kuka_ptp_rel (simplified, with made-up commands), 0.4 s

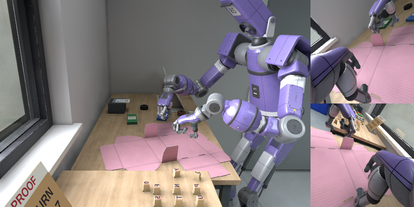R joints 45 29 -23 105 52 -72 -13, 504 -108 105, 3 12 -99, 71 70 11, 30, tips 16 16 107, 16 77 108, 6 44 74, -10 40 66. L joints 46 33 -27 107 52 -68 -8, 501 105 105, 4 -12 -99, -73 68 -11, 29, tips 16 -16 107, 16 -77 108, 6 -44 74, -10 -40 66. Torso joints 469. Base. Camera 945 968 569, -32 -90 -31, -95 33 2

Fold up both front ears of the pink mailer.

R: PTP_REL {A1 -13.34, A2 10.77, A3 5.73, A4 9.22, A5 9.95, A6 4.33, A7 -10.80}
R: GRIP(29.4)
L: PTP_REL {A1 -12.88, A2 11.59, A3 4.71, A4 9.37, A5 9.32, A6 5.43, A7 -10.05}
L: GRIP(29.0)
